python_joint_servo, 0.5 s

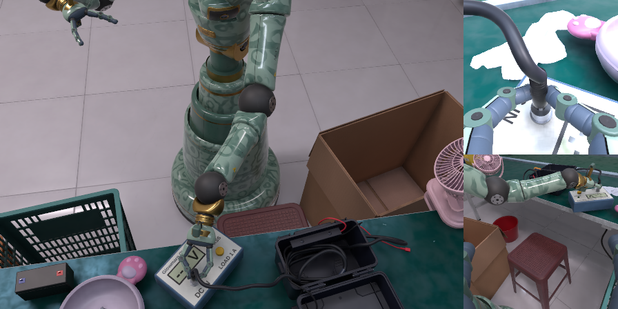R joints 29 42 -5 119 115 -75 48, 351 -100 268, 5 97 -24, 100 -6 -3, 83, tips 0 -50 96, 0 49 97. L joints 44 21 -1 55 -10 -30 114, 613 386 81, 83 39 -38, 39 -92 -9, 4, tips 0 7 95, 0 -8 96. Torso joints 326. Camera 806 612 850, -49 -35 -80, -59 80 1
right.servo_j([0.505, 0.739, -0.091, 2.077, 2.000, -1.306, 0.845])
right.gripper.move(0.083)
right.move_thumb(0.000, -0.050, 0.096)
right.move_index(0.000, 0.049, 0.097)
left.servo_j([0.762, 0.361, -0.018, 0.954, -0.178, -0.520, 1.993])
left.gripper.move(0.004)
left.move_thumb(0.000, 0.007, 0.095)
left.move_index(0.000, -0.008, 0.096)
torso.move(0.326)

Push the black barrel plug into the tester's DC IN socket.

right.servo_j([0.509, 0.738, -0.094, 2.073, 2.000, -1.307, 0.845])
left.servo_j([0.770, 0.346, -0.007, 0.892, -0.212, -0.469, 2.009])
left.gripper.move(0.000)
left.move_thumb(0.000, -0.022, 0.069)
left.move_index(0.000, 0.029, 0.048)
